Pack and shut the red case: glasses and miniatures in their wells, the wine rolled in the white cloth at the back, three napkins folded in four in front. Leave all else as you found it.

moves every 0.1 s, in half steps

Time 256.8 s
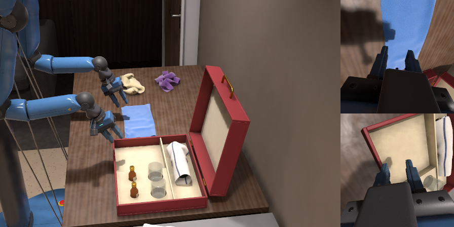C532 R452761620548586516587451502034e346707595 L450768703543590499590457502037e345711707

hold
hold
hold
hold
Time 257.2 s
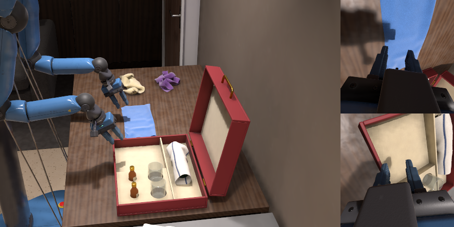C532 R453760617548586516587451502034e347707593 L451768700543590498590457502037e346711705

hold
hold
R499498498503504501500 L503496492503508501500
R499494503504510505500 L504492494505518502500
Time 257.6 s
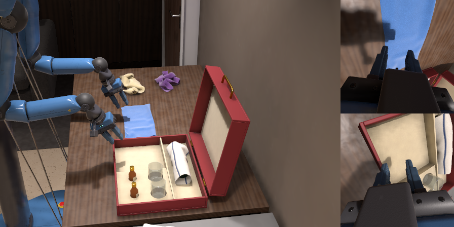C532 R453760618548586516587452501034e347707593 L451768700542591498591458500037e346711705

R496490506507514506500 L506488493508526503500
R496488506507518506500 L508486493510532505500
R495488504507520508500 L508486488513534506500
R497488503509520507500 L508486486513534506500
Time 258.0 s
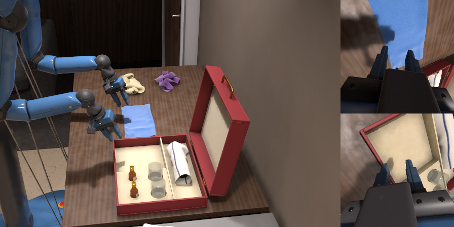C532 R452758619545588514589456487034e348708592 L452765698539592496589461476037e350711705

R495488504509520507500 L510484487511534506500
R495488504509518507500 L508484488511534506500
R496488506509518507500 L508486488511534506500
R496488506507520508500 L506486489511534506500
